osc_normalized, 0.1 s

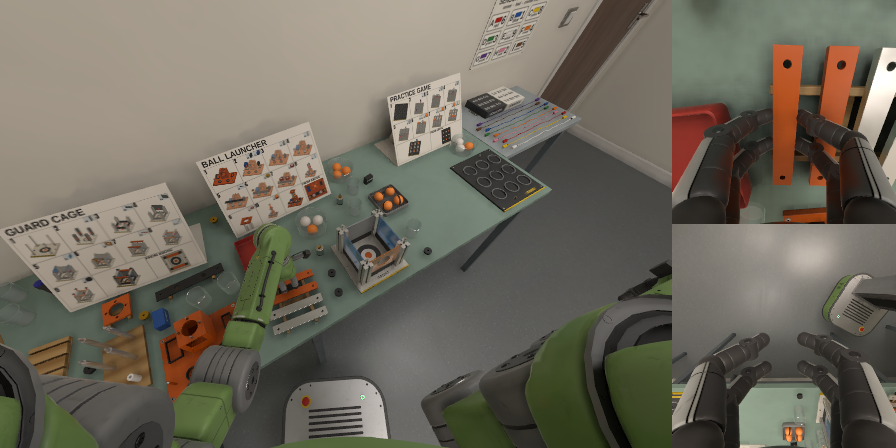R 229 -614 298, 0 0 -100, -47 88 0, 29, tips 19 -23 146, 18 23 147, -18 23 147, -18 -23 147. L 466 132 20, 0 0 -100, -95 -32 0, 20, tips 18 19 146, 18 -18 146, -18 -18 146, -18 19 146. Base. Camera 105 -7 832, 58 -4 -81, -6 -100 0

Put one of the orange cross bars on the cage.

[0.000, 0.000, 0.000, 0.000, 0.000, 0.000, 0.53, 0.000, 0.000, 0.000, 0.000, 0.000, 0.000, 0.000, 0.000, 0.000, 0.000, 0.000, 0.000, 0.003, 0.000, 0.025, 0.000, 0.000, 0.000, 0.92, 0.000, -0.007, -0.003, 0.000, 0.006, -0.005, 0.000, 0.009, -0.005, 0.000, -0.008, -0.004, 0.000, 0.000, 0.000]
